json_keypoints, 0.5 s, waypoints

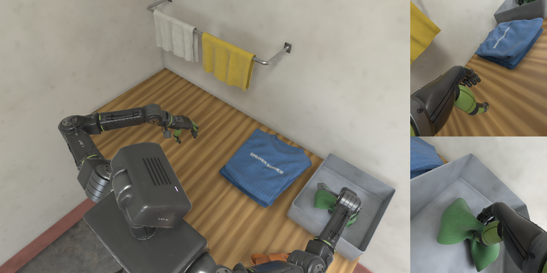R 690 -344 841, 2 1 -100, 100 1 2, 18, tips 16 33 123, 21 66 125, 4 66 125, -13 63 122, -27 63 109. L 455 298 974, 8 -5 -100, -91 41 -9, 56, tips 15 -11 124, 21 -83 126, 4 -83 125, -12 -83 122, -28 -85 109. Base. Camera -82 -292 1924, 48 43 -76, 67 -75 0
{"right": {"points": [688.0, -344.2, 961.2, 671.3, -343.7, 840.9, 709.4, -343.4, 841.6], "thumb": [15.8, 32.7, 123.5], "index": [20.8, 65.8, 125.1], "middle": [4.2, 65.8, 125.0], "ring": [-12.7, 62.6, 121.7], "little": [-27.1, 62.7, 109.5]}, "left": {"points": [445.4, 303.2, 1094.0, 419.9, 313.5, 971.1, 489.1, 281.9, 977.8], "thumb": [15.3, -11.2, 124.3], "index": [20.7, -82.8, 125.7], "middle": [4.1, -82.5, 125.2], "ring": [-12.4, -83.2, 121.8], "little": [-27.6, -84.5, 109.2]}, "base": [0.0, 0.0, 0.000]}

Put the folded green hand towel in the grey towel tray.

{"right": {"points": [687.8, -345.2, 960.5, 666.9, -344.4, 840.0, 714.6, -344.4, 841.1], "thumb": [14.8, 24.8, 124.0], "index": [20.9, 68.1, 125.2], "middle": [4.2, 67.8, 125.0], "ring": [-12.7, 69.0, 121.8], "little": [-27.1, 69.7, 109.5]}, "left": {"points": [445.7, 302.8, 1093.9, 420.3, 312.8, 970.9, 489.6, 281.1, 977.9], "thumb": [15.5, -10.5, 124.4], "index": [20.8, -83.3, 125.7], "middle": [4.0, -82.3, 125.2], "ring": [-12.4, -83.4, 121.8], "little": [-27.7, -85.4, 109.2]}, "base": [-0.1, 0.1, 0.000]}
